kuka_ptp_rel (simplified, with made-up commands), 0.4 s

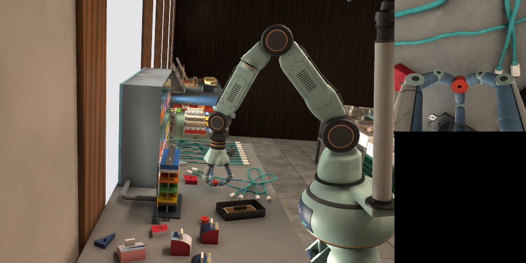R joints 14 25 122 6 24 -127, 369 -100 25, 0 1 -100, -29 96 1, 24, tips 0 -21 132, 17 10 132, -17 10 132. Torso joints 245. Base. Camera 468 1254 577, -1 -97 -25, -100 0 7

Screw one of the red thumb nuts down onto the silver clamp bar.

PTP_REL {A1 -3.12, A2 -5.52, A3 -7.36, A4 -2.73, A5 12.68, A6 -4.75}
GRIP(8.5)
SET_thumb({thumb_x 0.0, thumb_y 4.1, thumb_z -2.1})
SET_index({index_x -4.0, index_y -2.0, index_z -4.0})
SET_middle({middle_x 5.1, middle_y -2.1, middle_z -4.1})
